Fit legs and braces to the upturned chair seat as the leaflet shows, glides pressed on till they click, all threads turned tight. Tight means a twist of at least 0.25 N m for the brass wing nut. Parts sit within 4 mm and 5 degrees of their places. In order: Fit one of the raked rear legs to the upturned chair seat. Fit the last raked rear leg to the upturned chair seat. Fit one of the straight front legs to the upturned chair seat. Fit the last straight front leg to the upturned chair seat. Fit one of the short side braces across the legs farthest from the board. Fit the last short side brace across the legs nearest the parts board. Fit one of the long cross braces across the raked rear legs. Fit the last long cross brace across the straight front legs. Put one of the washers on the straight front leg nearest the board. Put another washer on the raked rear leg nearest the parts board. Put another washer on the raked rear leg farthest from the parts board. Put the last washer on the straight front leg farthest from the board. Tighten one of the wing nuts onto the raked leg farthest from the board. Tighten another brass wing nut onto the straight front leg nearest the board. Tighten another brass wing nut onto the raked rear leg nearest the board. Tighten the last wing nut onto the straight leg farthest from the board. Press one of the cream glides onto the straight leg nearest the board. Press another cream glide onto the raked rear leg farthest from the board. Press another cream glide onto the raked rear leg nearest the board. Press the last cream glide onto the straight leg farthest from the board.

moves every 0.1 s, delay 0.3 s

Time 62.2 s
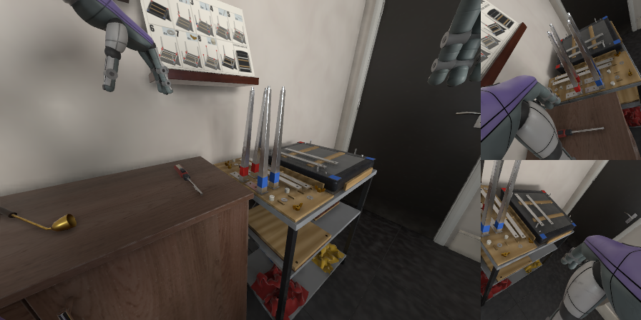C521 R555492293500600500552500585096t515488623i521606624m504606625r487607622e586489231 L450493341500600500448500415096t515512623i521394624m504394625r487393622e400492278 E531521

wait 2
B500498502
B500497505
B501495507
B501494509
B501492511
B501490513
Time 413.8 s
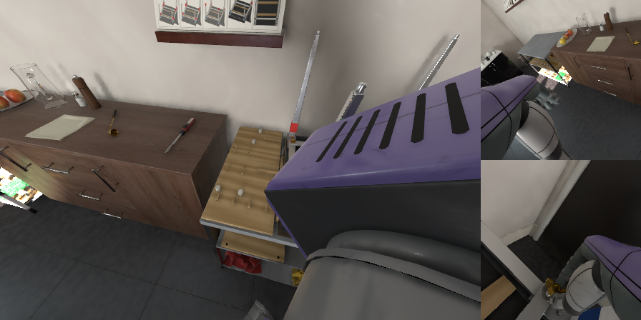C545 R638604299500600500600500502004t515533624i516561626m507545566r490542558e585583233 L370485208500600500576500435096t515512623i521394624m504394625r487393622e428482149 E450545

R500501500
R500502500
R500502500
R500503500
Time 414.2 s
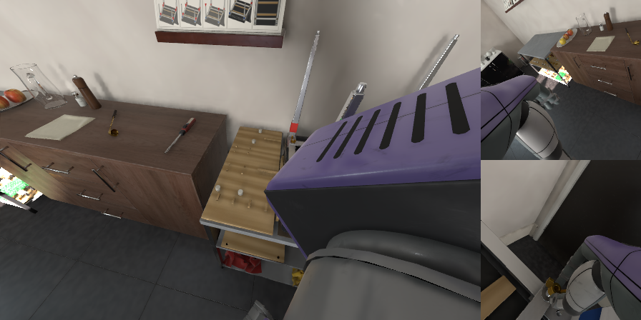C545 R638605299500600500600500502004t515533624i516561626m507545566r490542558e585583233 L370485208500600500576500435096t515512623i521394624m504394625r487393622e428482149 E450545

R500504500
R500504500
R500505500
Rt501506499
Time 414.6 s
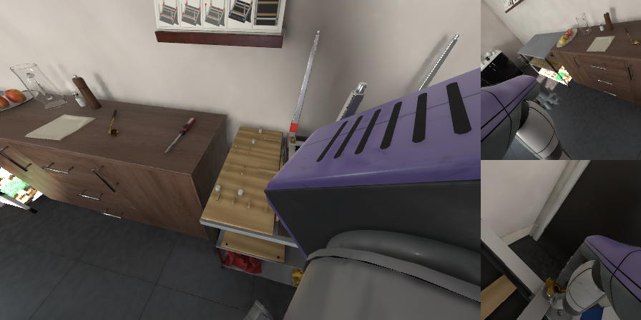C545 R638605299500600500600500502004t515533624i516560626m507545566r490542558e585583233 L370485208500600500576500435096t515512623i521394624m504394625r487393622e428482149 E450545

R500499500t502507498i501494498
Rt502508498i501493498m500500499r500500499
Rr500501499
hold
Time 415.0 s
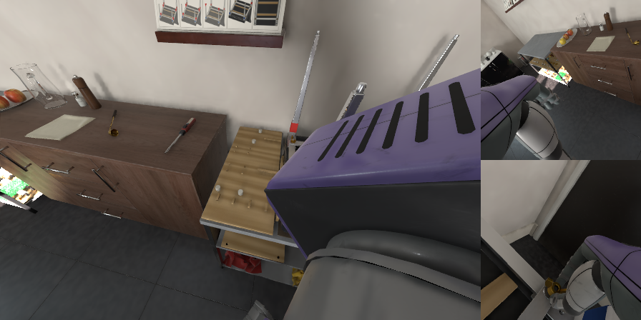C545 R638607299500600500600500502004t515533624i516560626m507545566r490542558e584584233 L370485208500600500576500435096t515512623i521394624m504394625r487393622e428482149 E450545

Rm500500499
R500500501
Rt501506498i500494498
R500497503496496500500t500502499i500498499
R500494505491493499500t500499500i500501500m500500501
R500494505488491499500
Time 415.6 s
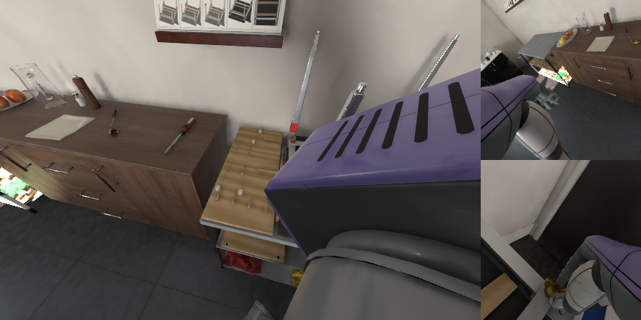C545 R638607299500600500600500502003t515534624i516559625m507545564r490543557e584584233 L370485208500600500576500435096t515512623i521394624m504394625r487393622e428482149 E450545

R500497502488490499500t501499500i500501500
R500501498488490499500t501498500i500502500
R498502495488491498500t500495500i500505500m500500501r500500501
R495501492488491497500t500490500i500510500m500498503r500498504
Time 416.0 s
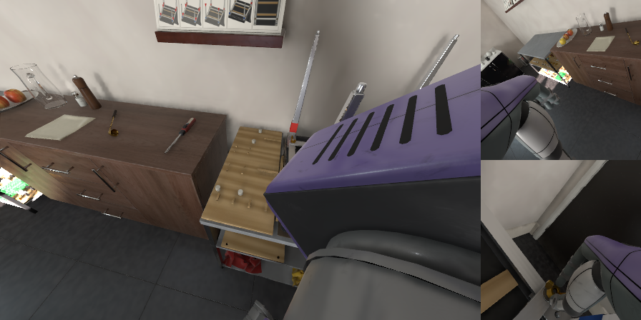C545 R638605300502599487599500512006t515532624i516561626m507545565r490543557e588581235 L370485208500600500576500435096t515512623i521394624m504394625r487393622e428482149 E450545

R491501489489491497500t500485500i500514500m500499504r500499505
R485501488493494498500t500483500i499516500m499500506r500499505
R480500490t500489500m499500506r500499504
R479500496r500499503
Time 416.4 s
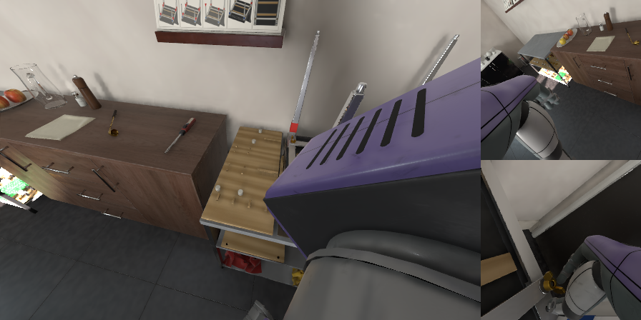C545 R637605297508595471597500526017t515524624i516569626m507543567r490541560e591576233 L370485208500600500576500435096t515512623i521394624m504394625r487393622e428482149 E450545

R479501501t500498500i500502500m500500502
R482501507r500500501
R486500512i501496500
R492500517
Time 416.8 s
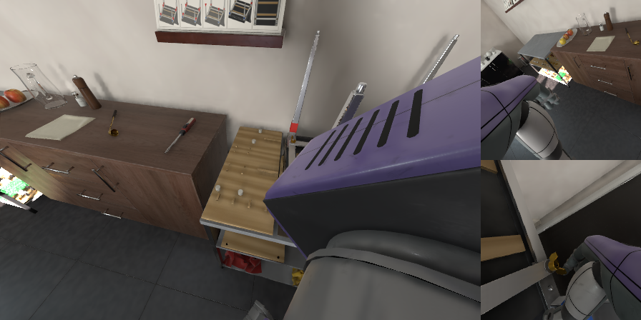C545 R629605293511594467596499529038t515511624i514586625m506543574r490540565e589576229 L370485208500600500576500435096t515512623i521394624m504394625r487393622e428482149 E450545

R498500520i503493500
R506501519
R513502514
R517501507i502502500
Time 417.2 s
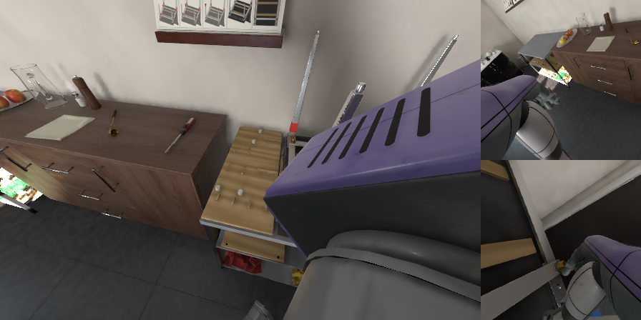C545 R625605298510594467596499528038t515510624i513583625m506543574r490540566e590578233 L370485208500600500576500435096t515512623i521394624m504394625r487393622e428482149 E450545

R518500499i501504500
R516500492i500505500
R512500487i499507501
R507500483i498508501
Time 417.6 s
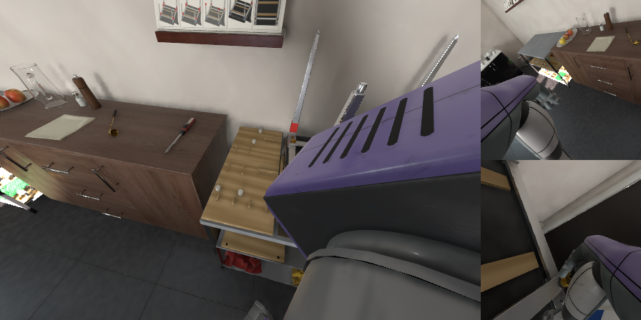C545 R630606303510594467596500529035t515510624i517577625m506543574r490540566e592578238 L370485208500600500576500435096t515512623i521394624m504394625r487393622e428482149 E450545

R501500481i498507500
R493500483
R487500487i498500500
R483501494i498497500
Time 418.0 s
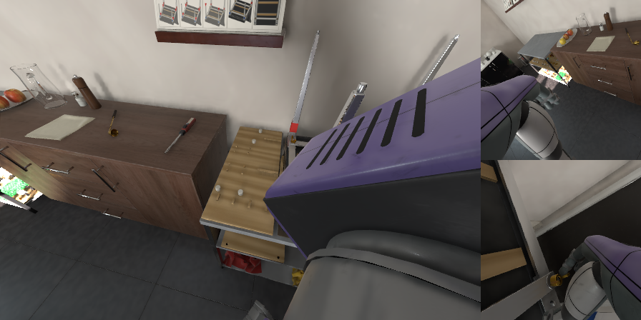C545 R634606297510594467596500529039t515510624i517585626m506543574r490540566e592577234 L370485208500600500576500435096t515512623i521394624m504394625r487393622e428482149 E450545

R482501500i498495500
R484500507i500493500e502502506
R487500513i501492500
R493500517i502491500
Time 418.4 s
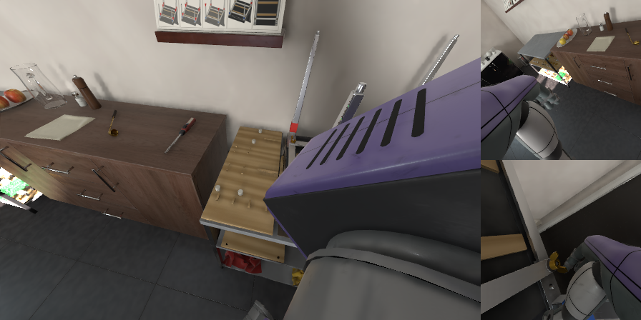C545 R629606293510594467596499529042t515510624i514590625m506543574r490540566e588577229 L370485208500600500576500435096t515512623i521394624m504394625r487393622e427482149 E450545

R499500520i503490500
R506501519
R512501514i502499501
R517501507i502502501
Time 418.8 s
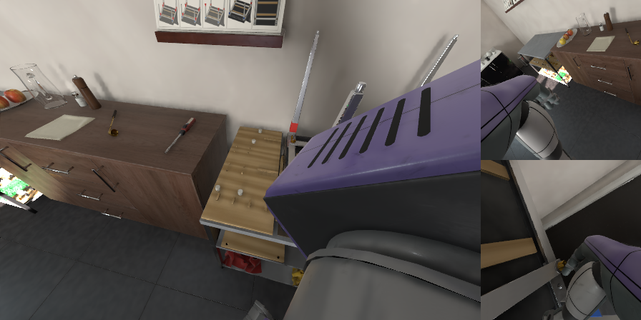C545 R625605298510594467596499528038t515510624i513582625m506543574r490540566e590578233 L370485208500600500576500435096t515512623i521394624m504394625r487393622e428482149 E450545

R518500500i501504501
R516500492i500506500
R513500487i499508500
R507500483i499509500
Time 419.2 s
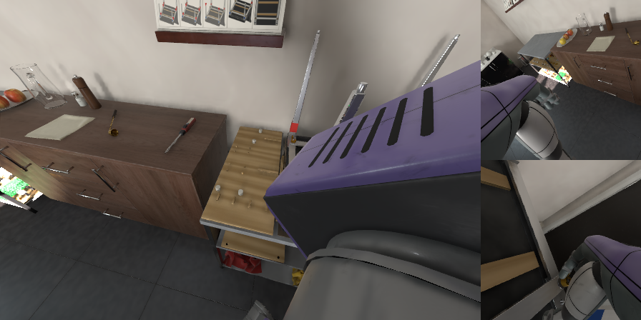C545 R630606302510594467596500529035t515510624i516576625m506543574r490540566e592578238 L370485208500600500576500435096t515512623i521394624m504394625r487393622e428482149 E450545

R501501480i498508500
R493501482
R487500487i498501500
R483500494i498498500
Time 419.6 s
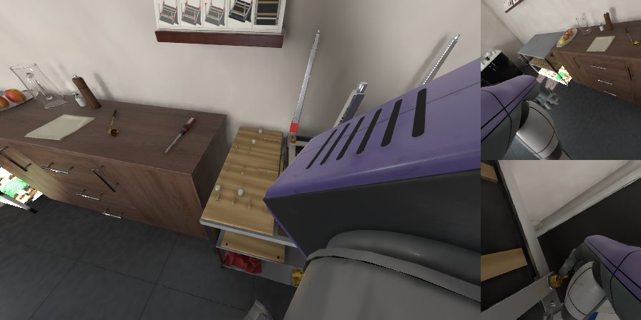C545 R634606297510594467596500529038t515510624i517584625m506543574r490540566e592577234 L370485208500600500576500435096t515512623i521394624m504394625r487393622e428482149 E450545

R482500500i498495500
R484500507i499493500
R488500513i501492500
R493500518i502491501
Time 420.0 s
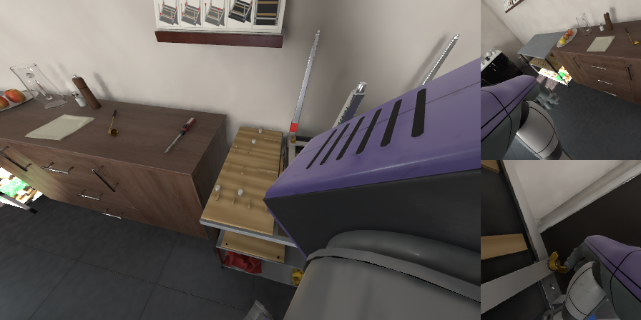C545 R629606293510594467596500529042t515510624i514590625m506543574r490540566e588577229 L370485208500600500576500435096t515512623i521394624m504394625r487393622e428482149 E450545

R498500520i503491501
R505501519i503494501
R513502514
R517501507i502501500
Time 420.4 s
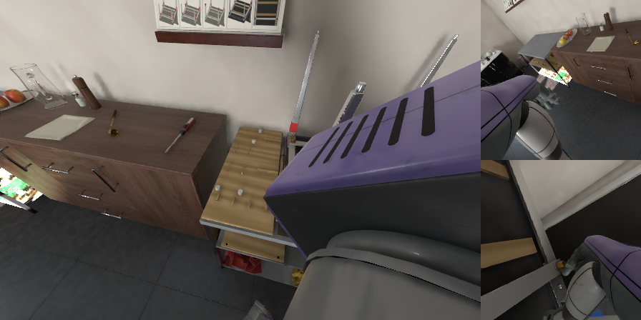C545 R625606298510594467596499528038t515510624i513583625m506543574r490540566e589579234 L370485208500600500576500435096t515512623i521394624m504394625r487393622e428482149 E450545

R518500499i501504500
R516500492i500505500
R513500487i499508500
R507500483i499509500e497494483
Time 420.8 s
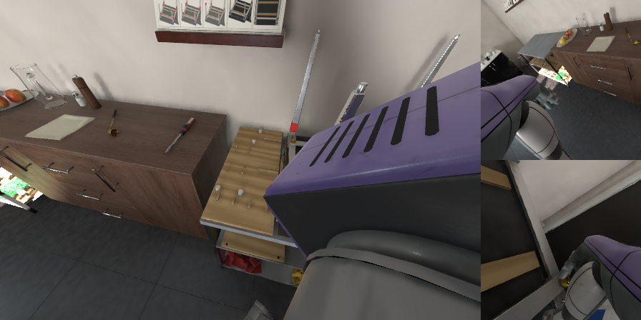C545 R630606303510594467596500529034t515510624i516576626m506543574r490540566e592579239 L370485208500600500576500435096t515512623i521394624m504394625r487393622e428482149 E450545

R501500481i498507499
R493500482i498505499
R487501487i498501500
R483501494
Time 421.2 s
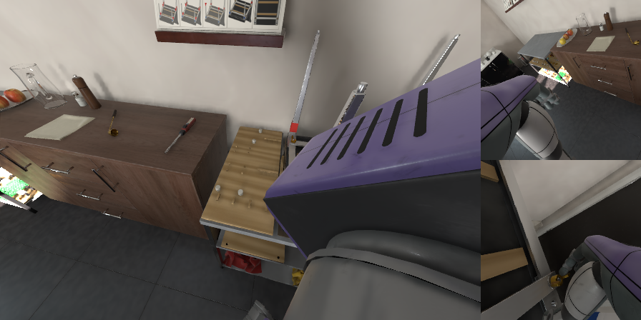C545 R634606297510594467596500529038t515510624i517584625m506543574r490540566e591577234 L370485208500600500576500435096t515512623i521394624m504394625r487393622e428482149 E450545

R482500499i499495500
R488500501i499493500
Ri500491501
Ri501491501
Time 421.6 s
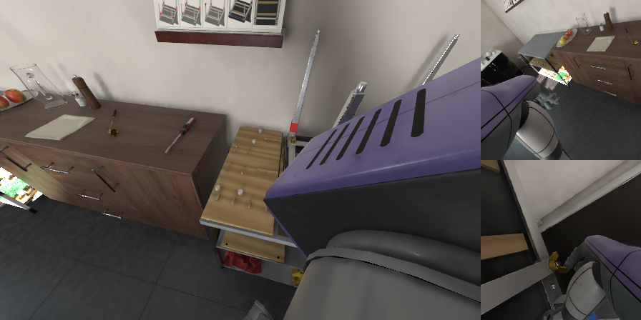C545 R629606293510594467596499529042t515510624i514591625m506543574r490540566e588577229 L370485208500600500576500435096t515512623i521394624m504394625r487393622e428482149 E450545

Ri502491501
hold
Ri502494500
Ri502495500
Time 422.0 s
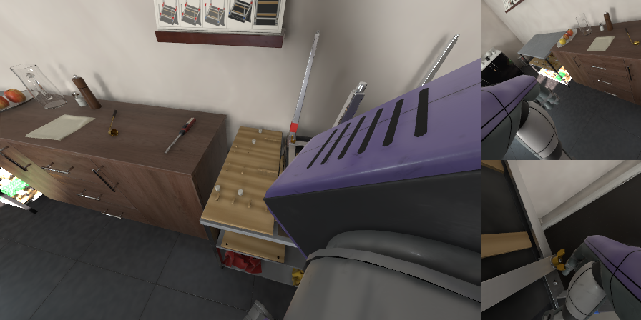C545 R627606293510594467596500529039t515510624i513585625m506543574r490540566e588578229 L370485208500600500576500435096t515512623i521394624m504394625r487393622e428482149 E450545

hold
R497501504
R493501510i502497500
R493500516
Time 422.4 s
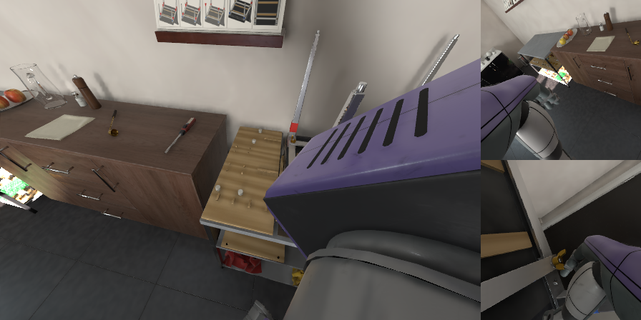C545 R627606293510594467596500529037t515510624i514582625m506543574r490540566e588578229 L370485208500600500576500435096t515512623i521394624m504394625r487393622e428482149 E450545

R497500520i502498500
R503501519
R510501516i501502500
R515501510i501503500
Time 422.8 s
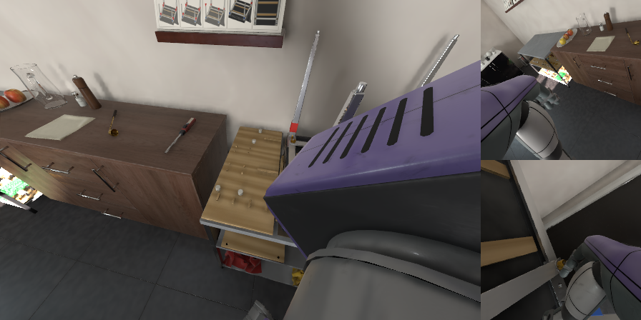C545 R625606297510594467596499528036t515510624i515579625m506543574r490540566e589579233 L370485208500600500576500435096t515512623i521394624m504394625r487393622e428482149 E450545

R518501503i500505500
R517500495i500506501
R515500489i499507501
R510500485i499508500
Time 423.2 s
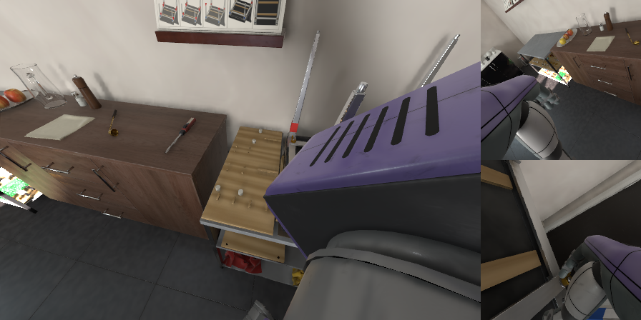C545 R629606303510594467596500529035t515510624i517578625m506543574r490540566e592579238 L370485208500600500576500435096t515512623i521394624m504394625r487393622e428482149 E450545

R503500482i498507500
R496500483i498504499
R490500486
R486500491i498499500
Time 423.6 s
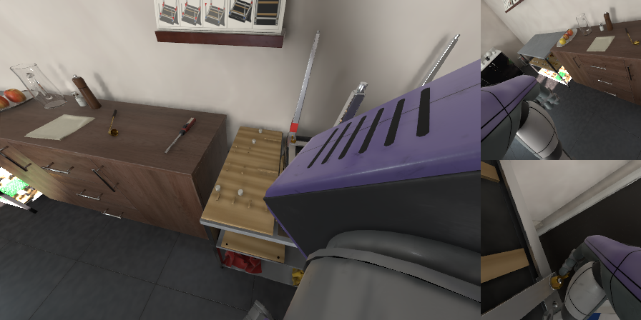C545 R634606298510594467596500529039t515510624i517584626m506543574r490540566e591578235 L370485208500600500576500435096t515512623i521394624m504394625r487393622e428482149 E450545

R483501497i499496500
R485500501i499494500
R491500502i500492500
Ri501490500
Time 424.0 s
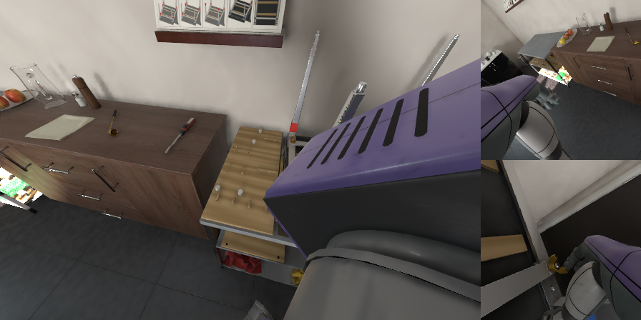C545 R630606293510594467596500529042t515510624i515591625m506543574r490540566e588578230 L370485208500600500576500435096t515512623i521394624m504394625r487393622e428482149 E450545

Ri501489501
Ri502488501
Ri502487501
Ri502487500
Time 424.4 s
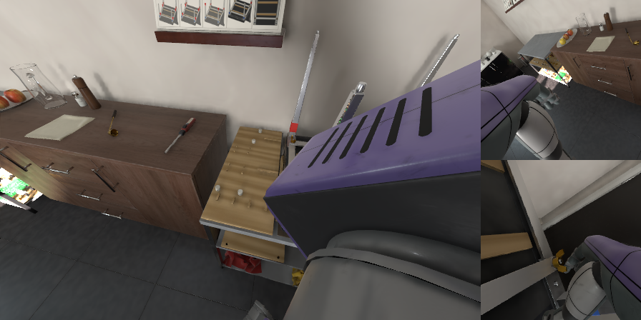C545 R627607294510594467596500529041t515510624i514590624m506543574r490540566e587579230 L370485208500600500576500435096t515512623i521394624m504394625r487393622e427482149 E450545

Ri502487500
Ri502487500
R496500504
R493501507
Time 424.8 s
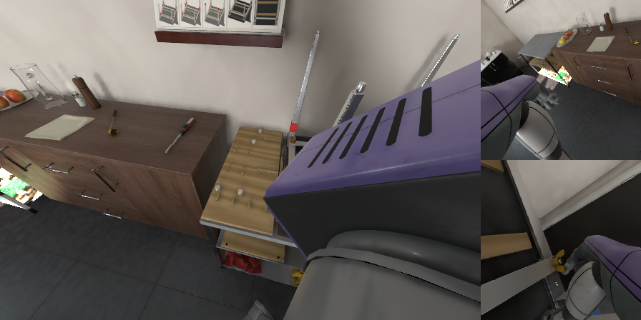C545 R627606294510594467596500528039t515510624i514585625m506543574r490540566e587579230 L370485208500600500576500435096t515512623i521394624m504394625r487393622e427482149 E450545

R492501511
R492501513i503493500
R495501515
R498501516i504494500
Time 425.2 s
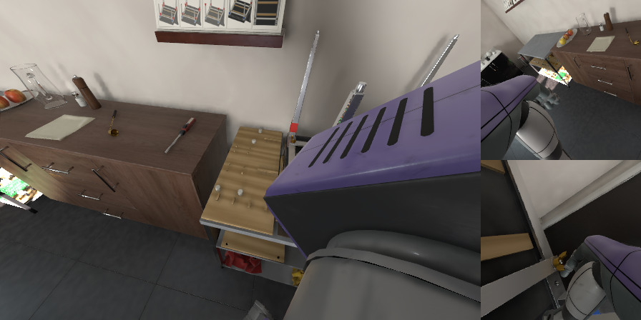C545 R626606295510594467596499528037t515510624i513581625m506543574r490540566e587579231 L370485208500600500576500435096t515512623i521394624m504394625r487393622e427482149 E450545

R499501515
Ri505497500
Ri505499501
Ri505501501
